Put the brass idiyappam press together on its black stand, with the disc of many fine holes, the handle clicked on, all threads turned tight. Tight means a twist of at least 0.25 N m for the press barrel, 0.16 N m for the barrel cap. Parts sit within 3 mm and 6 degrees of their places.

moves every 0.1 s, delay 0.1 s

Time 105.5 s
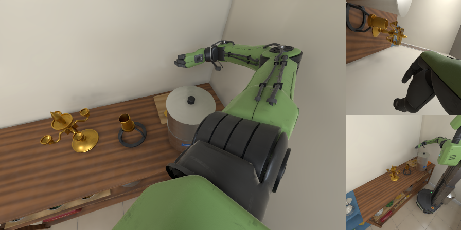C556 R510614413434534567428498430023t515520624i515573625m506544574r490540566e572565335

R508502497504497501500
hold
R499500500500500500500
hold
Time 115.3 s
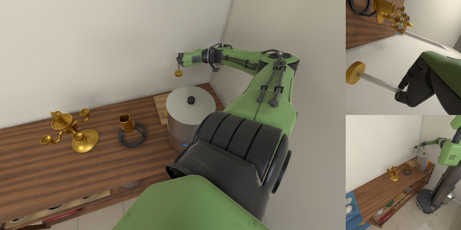C556 R506614419444531577419500442002t516533624i517554626m506545563r490543555e572568335

hold
hold
hold
R498498499
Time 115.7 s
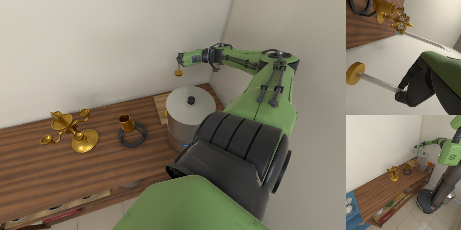C556 R506614419444531577419500442002t516533624i517554626m506545563r490543555e572568335

R491497499498502499500
R482495499497503499500
R471492497497505498500
R461489493498506497500
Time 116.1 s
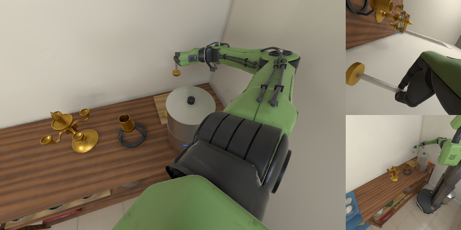C556 R499613419448534578416499445002t516533624i517554626m506545563r490543555e571565335

R455487487500507497500
R453486481503507498500
R454486476506508500500
R457486471506508502500
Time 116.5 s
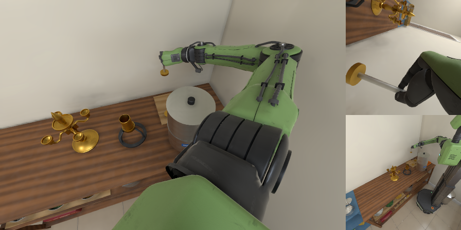C556 R483609414457534584412503453002t516533624i517554626m506545563r490543555e571563337

R462487465505508503500
R467488460503509504500
R472490454502510505500t499514496
R478493451501510505500
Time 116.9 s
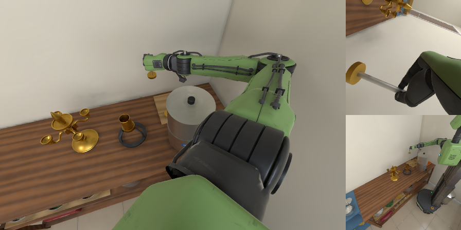C556 R466602396469527591405500468002t516533624i517554626m506545563r490543555e571574333

R483496449499509504500
R488499448498508503500
R491503449498507501500
R492507452498506500500
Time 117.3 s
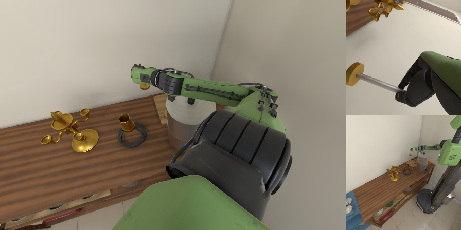C556 R461602374479527594402496480002t515533625i517554626m506545563r490543555e566599322

R491513458498503499500
R488518465498501498500
R483523473499500498500
R477526480500499498500
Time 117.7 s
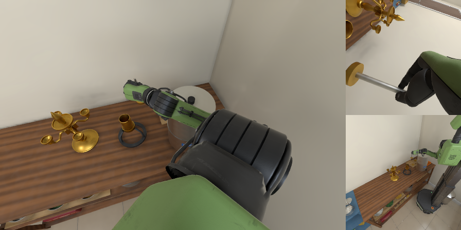C556 R456610360483530594401497483002t515533624i517554626m506545563r490543555e551623301

R470530486500498498500
R464530489501498499500t501514495
R461526491500498499500
R463519491500498499500
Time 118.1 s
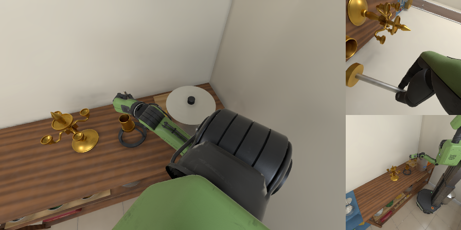C556 R442622355481530593402499481001t516533624i517554626m506545563r490543555e530634281

R470512492500498499500
R478507493499498500500
R489503495499499500500
hold
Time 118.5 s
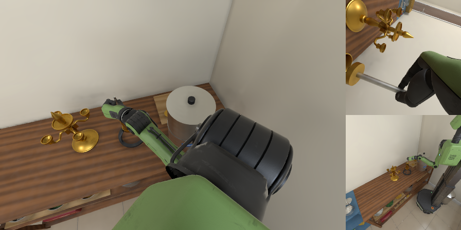C556 R432626353480531593402500479001t516533624i517554626m506545563r490543555e519635274

R500499499
hold
hold
hold
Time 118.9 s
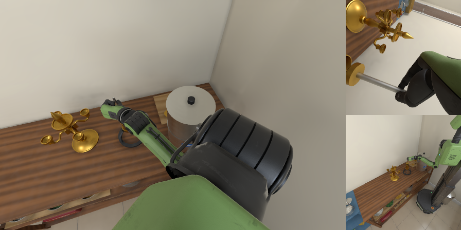C556 R432626353480531593402500479001t516533624i517554626m506545563r490543555e518635274

hold
hold
hold
R499507499
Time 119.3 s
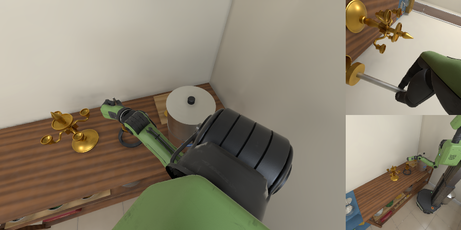C556 R432626353480531593402500479001t516533624i517554626m506545563r490543555e518635274

R498516499
R499518500
R500514500
R500511499
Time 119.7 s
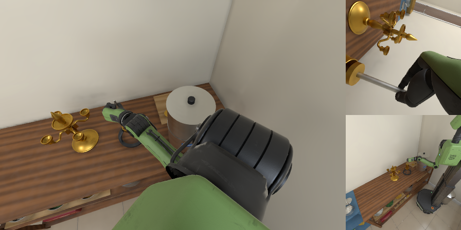C556 R431632353480531593402500478001t516533624i517554626m506545563r490543555e520635272

R500509499
R500506499
hold
hold
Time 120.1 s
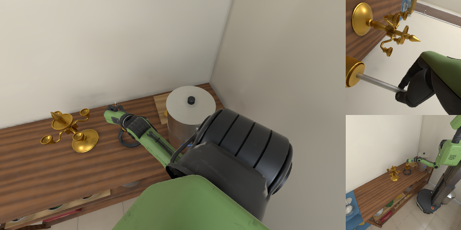C556 R431635353479531593402500478001t516533624i517554626m506545563r490543555e520635271

hold
R501507500
R501517499
R502527499
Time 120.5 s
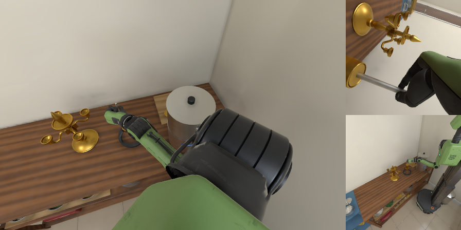C556 R431639353480531593402500478001t516533624i517554626m506545563r490543555e521635271

R502531499
R502531499
R501525499
R500518499
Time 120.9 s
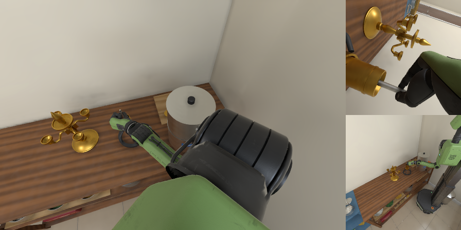C556 R432651352479531593402500478001t516533624i517554626m506545563r490543555e523635269

R500513499t501510497i501489496
R500507499t500503499i500496499
Rt500499500i500501500
Rt499498500i500502500
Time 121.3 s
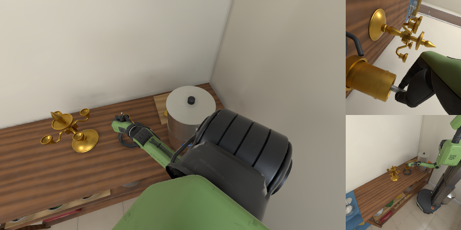C556 R432655352479531593402500478003t516532624i517556627m506545563r490543555e523635269

Rt500497500i500503500
Rt500496500i500504500
R500500500t500491500i499513499m500499505r500498504
Rt499494500i498511499m500499504r500499505
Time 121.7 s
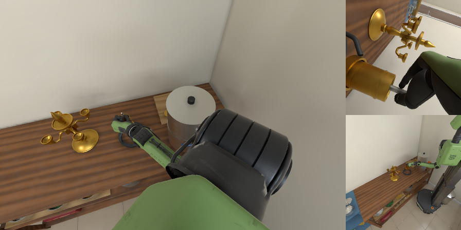C556 R432655352479531593402500478008t516528624i517559626m506545563r490543556e523635269

Rt499498500m500499508r500500506
Ri499502500r500499506
Rm500501504
Rt500501500m500500502r500498503
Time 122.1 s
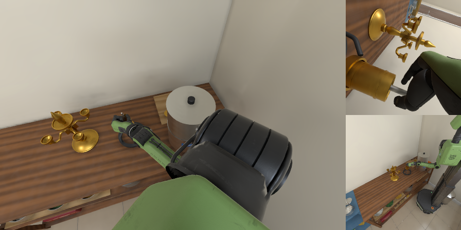C556 R432655352479531593402500478017t515525624i515569626m506543571r490541564e523635269

Rm500500502r500499502
Rm500500502
Rm500500502
R500499499t500496500i500504500
R501494495t500487500i500512500
R504488490t500480500i500520500
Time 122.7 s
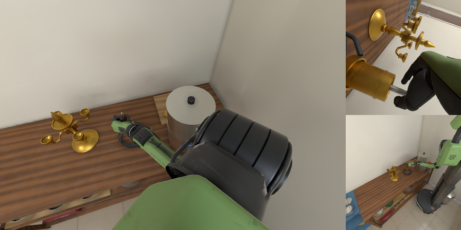C556 R432654352479531593402500478023t515521624i515574626m507543574r490540566e523635269

R513481488497501501500t500478500i500522500
R524475491493502502500
R535468499490504504500
R542464505487506504500
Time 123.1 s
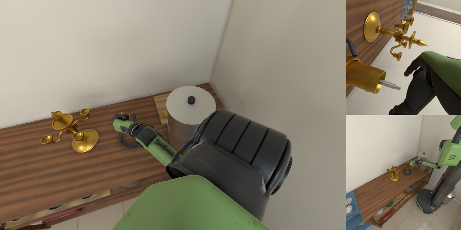C556 R442644349481539590402495481055t515499624i515595626m506543574r490540566e532635269

R543461510485507504500
R539459513486509504500
R533459520487511505500
R528460528490513506500
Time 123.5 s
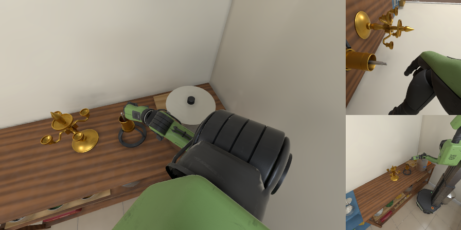C556 R457630351487554583401487493056t515499624i515595626m506543574r490540566e547630283

R521464539493514508500
R516468547495514510500
R513474552496511512500
R510478554497508512500
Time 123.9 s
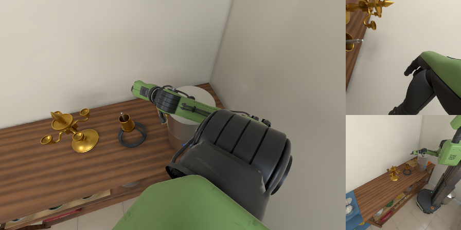C556 R467615371495562579405473515056t515499624i515595626m506543574r490540566e563606317

R511485556498504510500
R512490556498500508500
R517498555498495504500
R522503552498492499500
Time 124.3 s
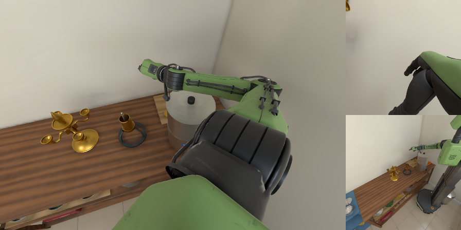C556 R473611394488563576409463517056t515499624i515595626m506543574r490540566e570580332

R526507546498490495500
R528508538499489492500
R530508532499489490500
R531506528500490489500
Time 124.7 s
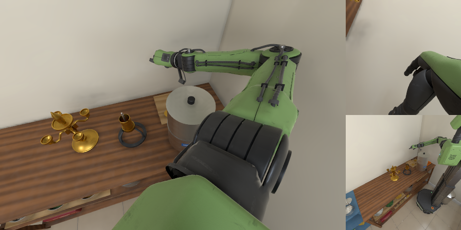C556 R483614410484566573404471505056t515499624i515595626m506543574r490540566e571564336

R532505525500490489500
R534504522500489488500
R536503520500489488500
R537502517499490489500
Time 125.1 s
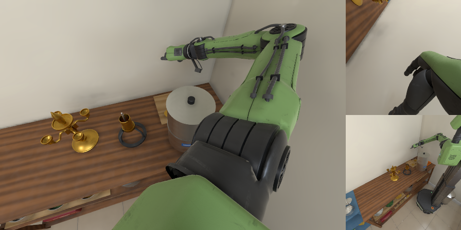C556 R499616422484569571401490487056t515499624i515595626m506543574r490540566e567550340

R539501513498490491500
R539501509497491493500
R534501505497493495500
R526501501497495497500
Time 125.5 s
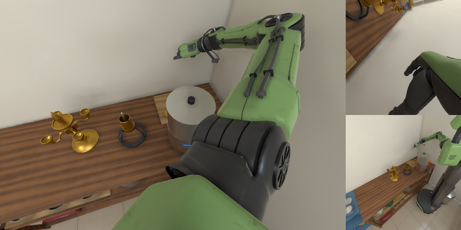C556 R515617426482573566403499474056t515499624i515595626m506543574r490540566e565547342

R515500500
R505500500499500499500
hold
hold
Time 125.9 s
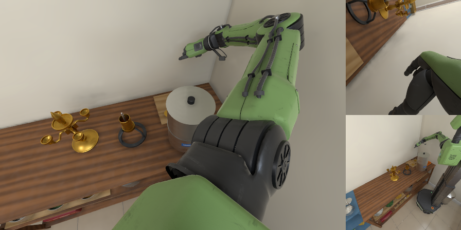C556 R519617426482574564404500473056t515499624i515595626m506543574r490540566e565547342

hold
hold
B500500497
B500500489
B500500483
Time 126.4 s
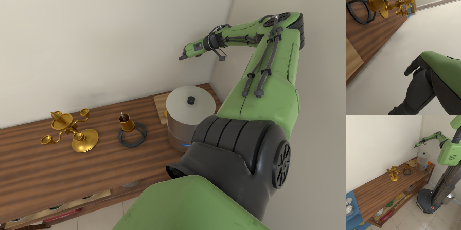C556 R519617426482575564404500473056t515499624i515595626m506543574r490540566e566547341

B500500487
hold
hold
hold
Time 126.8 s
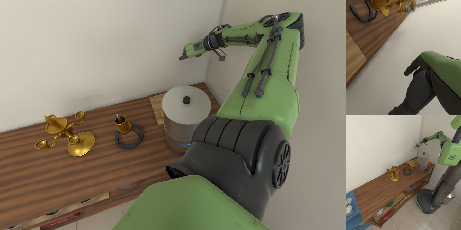C556 R519617426482574564404500473056t515499624i515595626m506543574r490540566e564547342

R499500500 B500500500
R500502500
R501506499e500507500
R500511500e500511500
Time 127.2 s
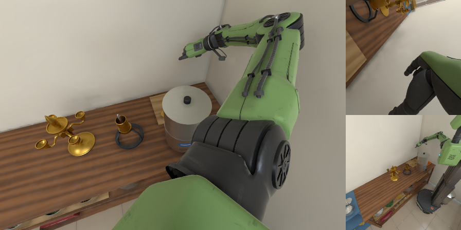C556 R519617426482574564404500473056t515499624i515595626m506543574r490540566e565548342

R499515500e500515500
R499518500e500519500
R500521500e500520500
R500525500e501523500
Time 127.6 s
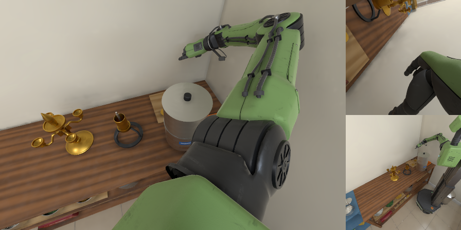C556 R519617426482574564404500473056t515499624i515595626m506543574r490540566e565547342

R500527500e501525499
R500527500e501524499
R499524501e500523500
R499523501e500523500
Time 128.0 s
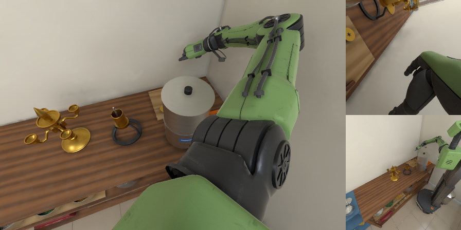C556 R519619426483574565404501473056t515499624i515595626m506543574r490540566e565549342

R500522501e500522500
R500525501e501523500
R500524501e500523500
R499524501e500523500
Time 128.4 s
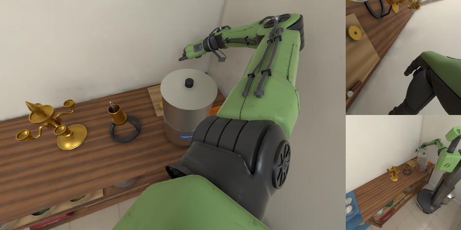C556 R519619426483574565404501473056t515499624i515595626m506543574r490540566e565549342

R499523501e500523500
R499524501e500523500
R500522501e500522500
R500522501e500522500
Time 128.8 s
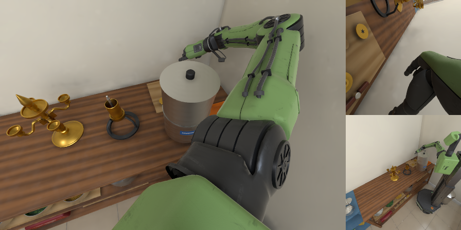C556 R519619426483574565404501473056t515499624i515595626m506543574r490540566e565549342

R500523501e500522500
R499524501e500523500
R499525501e501523500
R499524501e500523500
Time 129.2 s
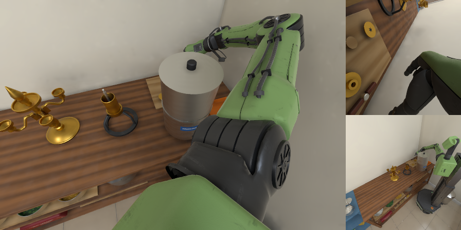C556 R519619426483574565404501473056t515499624i515595626m506543574r490540566e565549342

R500523501e500522500
R500523501e500522500
R500523501e500523500
R500523501e500523500
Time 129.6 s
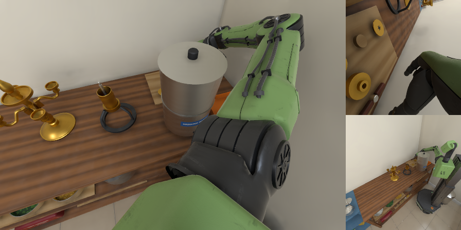C556 R519619426483574565404501473056t515499624i515595626m506543574r490540566e565549342

R499523501e500523500
R499523501e500523500
R499524501e500523500
R500522501e500522500
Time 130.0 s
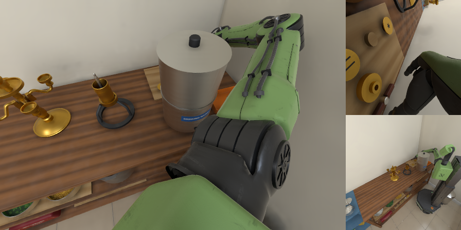C556 R519618426483574565404501473056t515499624i515595626m506543574r490540566e565549342

R500519501e499521500
R500515501e499518501
R499511500e499512500
R500506499e500507500
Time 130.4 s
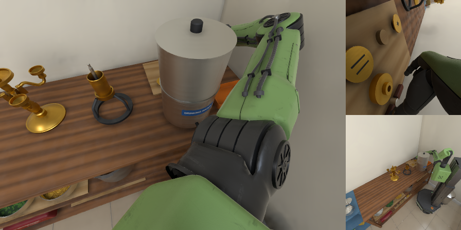C556 R519617426482575564404500473056t515499624i515595626m506543574r490540566e565548342

R500502499
hold
hold
R500502500
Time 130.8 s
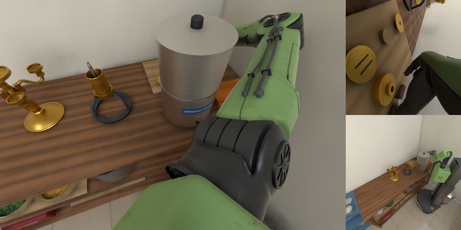C556 R519617426482574564404500473056t515499624i515595626m506543574r490540566e565547342

R499508499500504500500
R499514499500508500500
R498517499500510500500
R498517499500510500500t500504500i500497500
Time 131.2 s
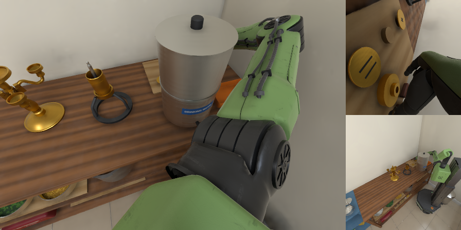C556 R519622426488575566402500482056t515499624i515595626m506543574r490540566e566549341

R498513499500509500500t500505500
R499509499500507500500t500505500i500497500
R500505499500504500500t500505500i500497500
Rt500505500
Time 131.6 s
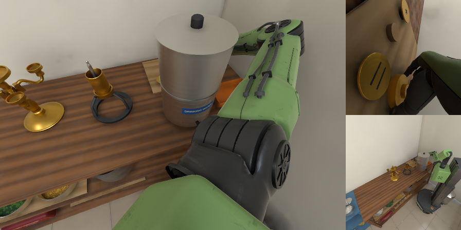C556 R519626426495575566400500492048t515504624i515591626m506543574r490540566e567551341

Rt500505500i500497500
Rt500499500i500497500
hold
Rt500498500i500497500
Ri500497500
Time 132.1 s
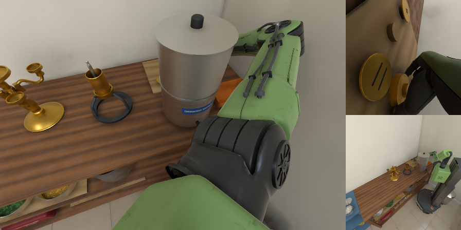C556 R519626426495575566400500492045t515505624i515587626m506543574r490540566e567551341

hold
Rt500506500i500496500m500500499
Rt500513500i500490500m500500497r500500497
Rt501519499i501484499
Rt501517499m500500497r500500497
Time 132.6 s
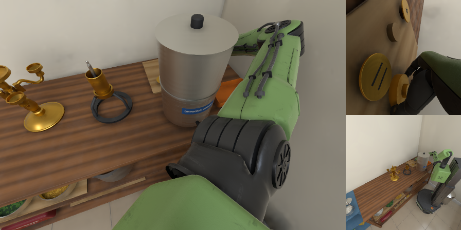C556 R519626426495575566400500492042t515508624i515585626m507543572r490540564e567551340

Rt501518499i502482499m500500497r500500497
R499497500m500500497
R500494500i501482498m500500497r500500497e501495500
R500490500m500500497r500501497e501491499
